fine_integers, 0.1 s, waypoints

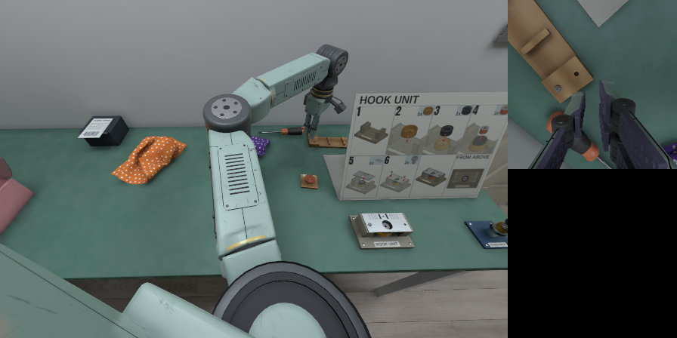R 843 48 854, -1 -1 -100, -95 30 1, 14. Base. Head 22 50. Camera 228 29 1323, 60 24 -77, 37 -93 0
84305,4847,85358,18444,-25261,-46,1444,0,0,0,3838,8720

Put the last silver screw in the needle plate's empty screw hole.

88391,2833,85870,21784,-22626,30,1444,1,-97,1,3685,8692
